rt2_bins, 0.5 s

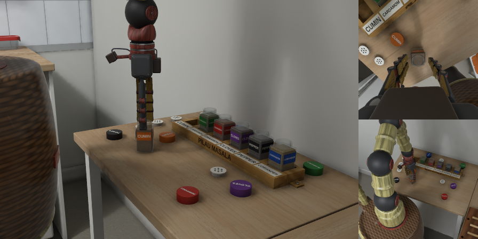R 397 251 91, 1 0 -100, -15 -99 0, 62. Base. Camera 325 -761 416, 16 94 -31, 99 -16 1

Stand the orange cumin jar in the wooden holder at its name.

0 128 128 119 128 128 128 176 128 128 128
